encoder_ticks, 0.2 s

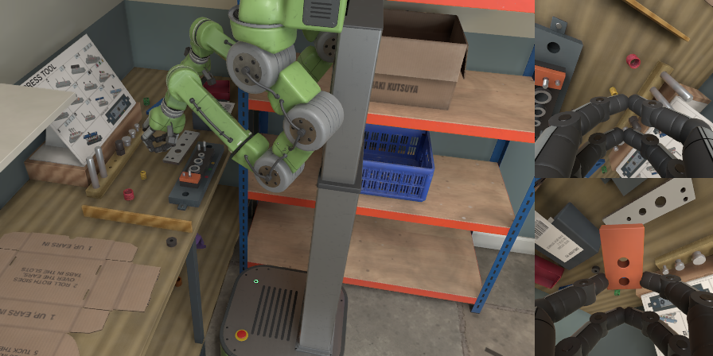R joints -14 -49 70 107 26 -137 -3, 401 -227 245, 38 -34 -86, 57 82 -8, 26, tips 18 -21 146, 18 22 146, -18 5 143, -18 -5 144. L joints -20 -52 67 110 140 117 5, 398 81 220, 45 -16 -88, 83 44 34, 0, tips 18 10 146, 18 -3 146, -18 -6 146, -18 7 146. Torso joints 771. Base. Camera -97 1131 985, 13 -78 -62, -98 -19 3
1888,1495,2842,3262,2339,485,2013,26,18,-21,146,18,22,146,-18,5,143,-18,-5,144,1818,1455,2807,3294,3646,3384,2103,0,18,10,146,18,-3,146,-18,-6,146,-18,7,146,771,0,0,2048

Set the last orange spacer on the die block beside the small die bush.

1899,1486,2817,3257,2399,511,1922,12,18,7,132,18,-19,123,-18,-29,121,-18,29,120,1818,1455,2806,3295,3647,3384,2103,0,18,8,146,18,1,145,-18,-3,145,-18,4,145,771,0,0,2048
